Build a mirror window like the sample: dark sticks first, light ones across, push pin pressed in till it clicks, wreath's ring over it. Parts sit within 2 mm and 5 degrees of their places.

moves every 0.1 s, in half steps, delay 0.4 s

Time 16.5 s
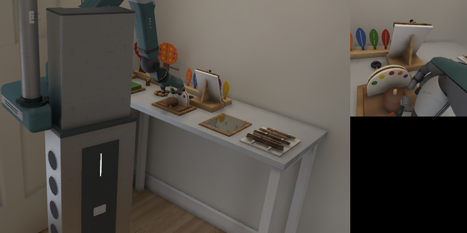C523 R511651671493585552599500514007t518531606i518563608m506543574e465526616

R500500500 B456499523
B452499524
B448499528
B444498531
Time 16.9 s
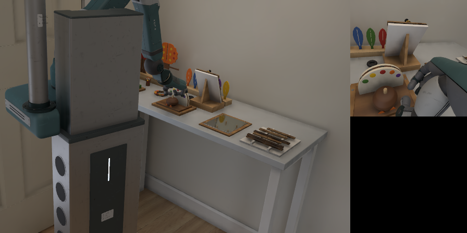C523 R514651665490585552598500519007t518531606i518563608m506543574e471526608

B439498533
B436498534
R500500500 B432498535
B430497538
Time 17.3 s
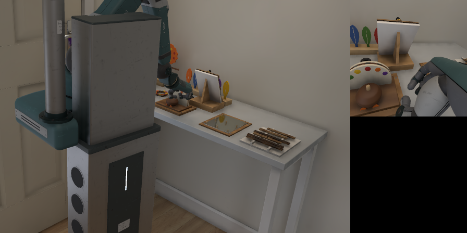C523 R520651656487585551597500525007t518531606i518563608m506543574e482526595

B428497539
B425497539
B424497539
B423497540
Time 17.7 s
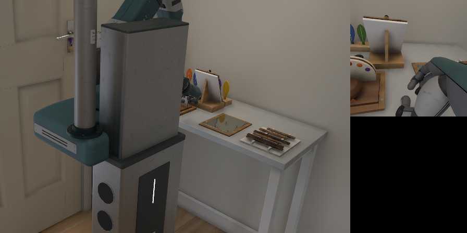C523 R528651645481585549594500535007t518531606i518563608m506543574e497526580

B423497541
B421497541
B422497542
B422497541
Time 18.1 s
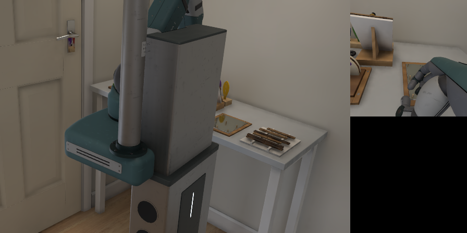C523 R539651633476585547589500546007t518531606i518563608m506543574e516526565

B423497541
B424497540
B426497539
B429497538
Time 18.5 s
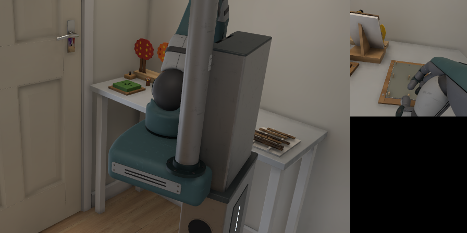C523 R554651621470585543582500557007t518531606i518563608m506543574e538526551

B431497536
B435498534
B438498532
B442498531
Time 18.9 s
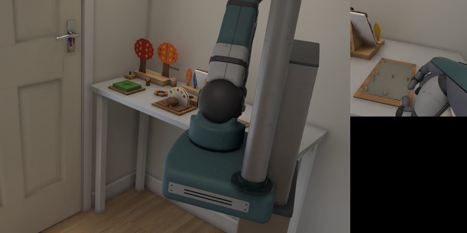C523 R566651613465585540576500565007t518531606i518563608m506543574e560526541

B445498529
B450498526
B454498524
B459499521
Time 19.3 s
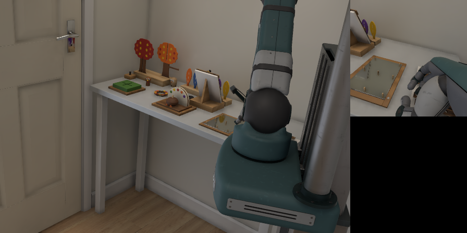C523 R580651606461585536568500573007t518531606i518563608m506543574e579526535

B464499517
R502500501 B470499515
B475499513
B481499508
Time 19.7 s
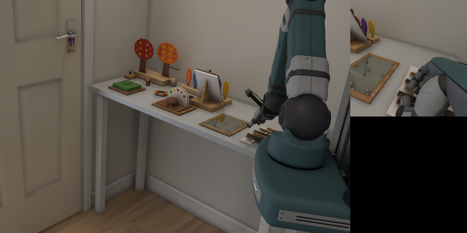C523 R590651602459585533562500578007t518531606i518563608m506543574e594526531

B486499506
B492500504
hold
hold
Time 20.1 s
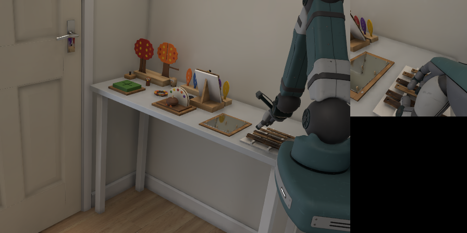C523 R595651601457585531560500580007t518531606i518563608m506543574e603526529

hold
hold
hold
hold
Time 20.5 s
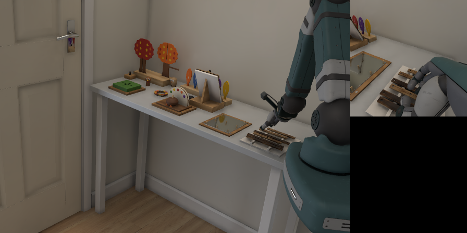C523 R598651600457585531559500581007t518531606i518563608m506543574e605526529

hold
hold
R499514497496504505500
R499532497492510510500
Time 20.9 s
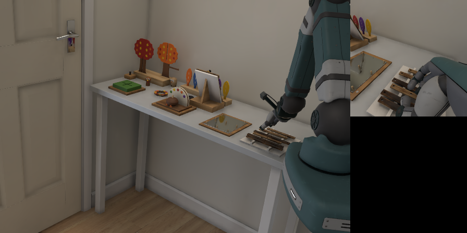C523 R597651600457585531559500581007t518531606i518563608m506543574e604526529

R499548496487514513500
R499554496487514515500
R499550496490512511500
R501540498
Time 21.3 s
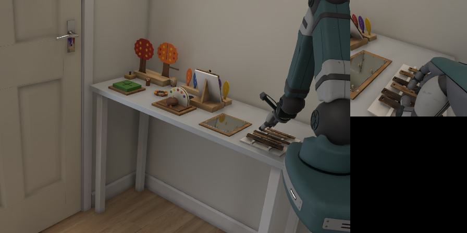C523 R597654600455584530561504579007t518531606i518563608m506543574e604527531

R504524501497502501500
R506510506500502500500
R508500509
R506496508
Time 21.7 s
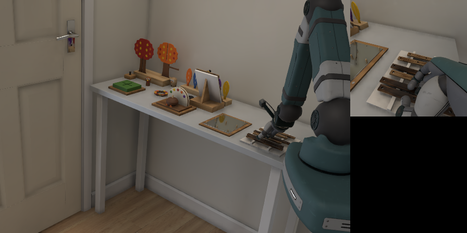C523 R596665599451583528567515573007t518531606i518563607m506543574e604534537

R503492503504498499500i499502502
R499494497509496497500i500501501
R499496496510496495500
R499498497510496495500i500500499
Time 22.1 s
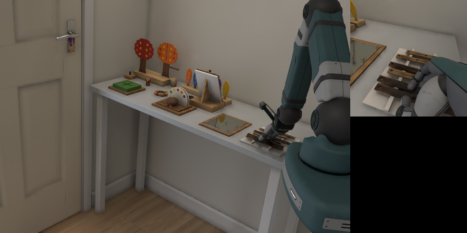C523 R597665601451583528567515573007t518531606i518563607m506543574e605535538

R497500497510496495500
R497502497510496495500
R497506497509496497500
R499510497509496497500
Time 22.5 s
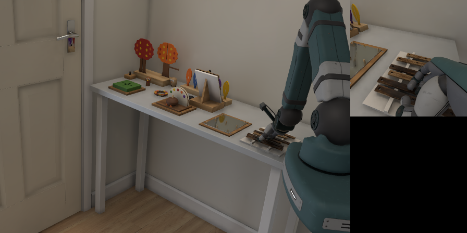C523 R597664600453582532565508575007t518531606i518563608m506543574e605535538

R499510497
R500508500
R500504500
Ri500500501
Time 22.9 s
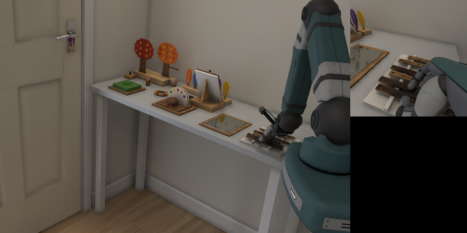C523 R597665600455581537563500578007t518531606i518563607m506543574e605538540

Rt500505500i500496501
hold
Ri500496501
Rt500502500i500496501
Ri501496501
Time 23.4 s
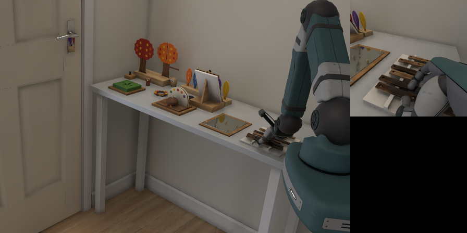C523 R597666600455581537563499578007t518531606i518563607m506543574e605539541

Rt500501500i501496501
Rt500497500i500496501
Ri500496500
Rt500501499i500499500
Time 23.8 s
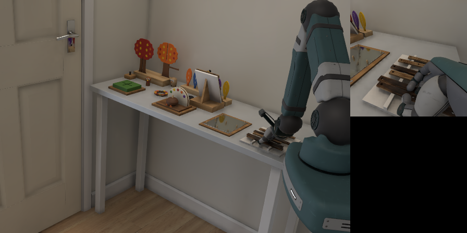C523 R597666600455581537563499578000t518536607i518558608m506543574e605539541

Rt500505498i500499499m500500497
Ri500499499
Rm500500497
Rm500500497
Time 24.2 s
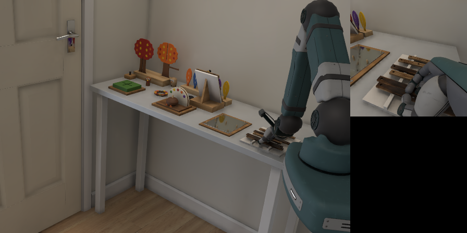C523 R597666600455581537563499578000t518534606i519552607m506543574e605539541

R500498500t500501500m500500497
Rt500502500m500500497
R500498500t500501500m500500497
Rt500502500i500499500m500501498
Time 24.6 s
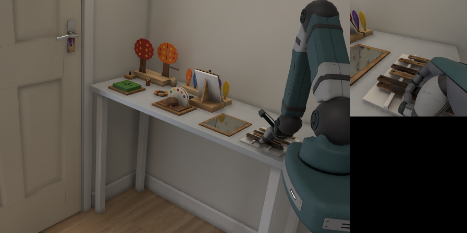C523 R597666600455581537563500578000t518538605i519551606m506543571e605539541

Ri500498500m500501498
Rt500502499
R500498500m500500499
R499494497496500501500t500499500i500502500m500500501
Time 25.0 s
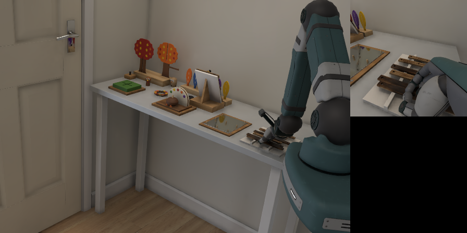C523 R597666600455581537563500578000t518539606i519551607m506544566e605539540

R500490494489502503500t500495501i499508501m500500502
R502484488484504503500t500492502i498511501m500498505
R502478486482504504500t500493501i498510501m500498505
R501480485482504504500m500499504
R500486487486504504500i500502500
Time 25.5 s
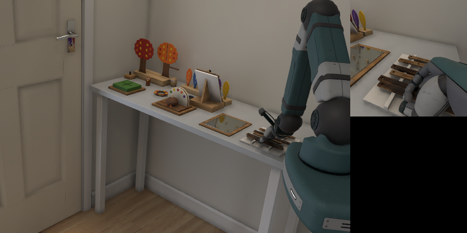C523 R597665599454582534563503577000t517538606i519553607m507544567e605537539

R501500492m500500502
R501516498m500500502
R500524500498500499500m500501502
R498524499
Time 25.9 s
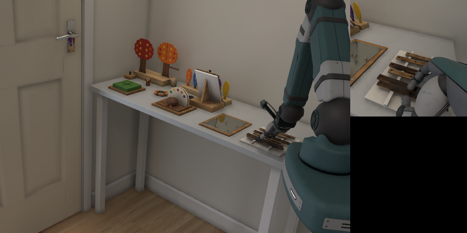C523 R597661596452584526566514574006t517531607i518563608m507543572e605530534

R496514494500500500500
R494506492502500501500
R490504491501500503500
R489504488501500503500
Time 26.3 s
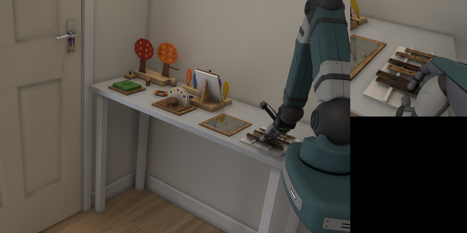C523 R597665596452584525566515574007t517531607i518563608m507543574e605533536

R489504488501500503500i499500500
R489504490501500503500
hold
R493502496
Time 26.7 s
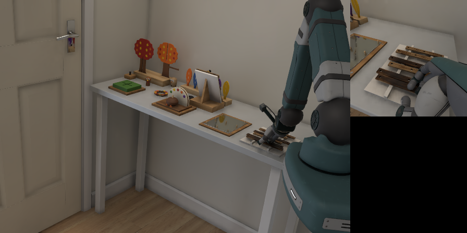C523 R596665594452583527566514574007t517531607i518563608m507544574e604533536

R494490498
R496476501i499500501
R499468508504500499500i500500501
R504470514511498499500
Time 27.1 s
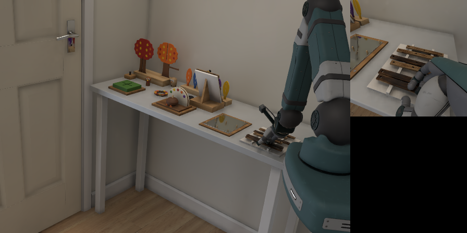C523 R595665593451583528566514574007t517531607i518563607m507544574e604533536

R505474523516498497500
R504478525516498495500
R505482523516498497500i500500499
R506486519514498496500
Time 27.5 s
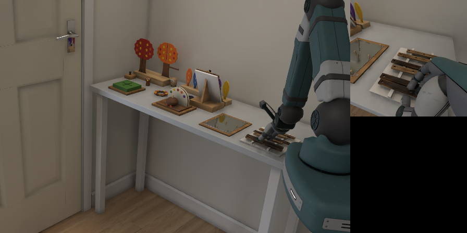C523 R595660594451582530565511575007t517531607i518563608m507544574e604530533

R504492512
R501496504
hold
hold
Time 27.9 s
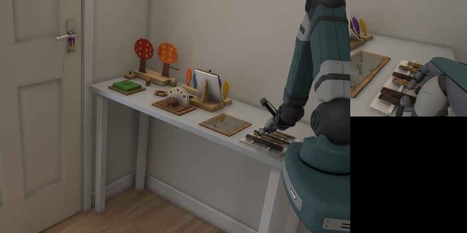C523 R596656599453580538564501577007t517531607i518563608m507544574e604530534

R503512505506496496500
R506524513510492489500
R509534518513490485500
R510540516514490484500
R505538510510494489500
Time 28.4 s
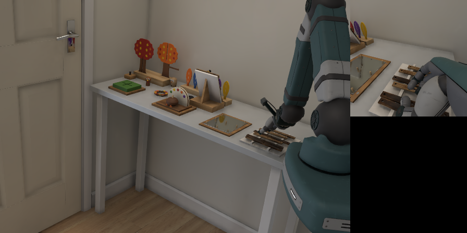C523 R596655600453580539564500577007t517531607i518563608m507544574e604531535

R501530503
R496516494502500501500
R493506489500498500500
R491504489
